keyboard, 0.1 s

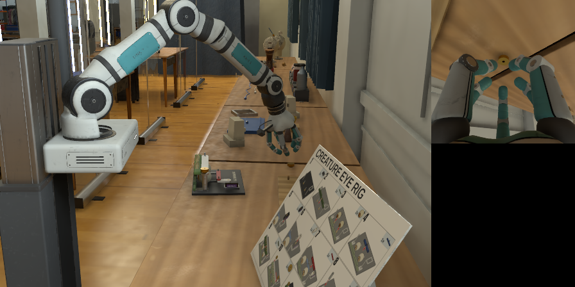R 257 476 1668, 30 94 17, 21 -24 95, 42, tips 0 -29 146, 27 -9 147, 17 23 147, -17 23 147, -28 -9 147. Base. Camera 551, 0 26 96, 100 0 0

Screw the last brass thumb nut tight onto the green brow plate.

-
